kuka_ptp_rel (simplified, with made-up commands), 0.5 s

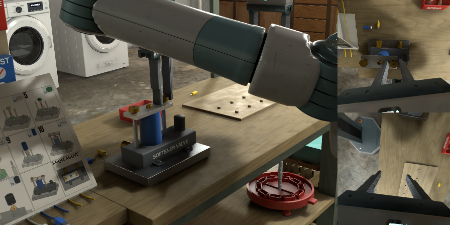R joints 116 54 -96 117 -70 97 -26, 505 -287 239, 0 0 -100, 100 -1 0, 90. L joints 110 28 -101 102 -73 85 82, 582 102 175, -1 0 -100, 17 -98 0, 38. Torso joints 674. Base. Camera -237 949 538, 65 -69 -32, -74 -68 -4

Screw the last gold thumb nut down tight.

L: PTP_REL {A1 3.95, A2 -0.84, A3 -5.63, A4 0.31, A5 2.80, A6 -4.41, A7 53.20}
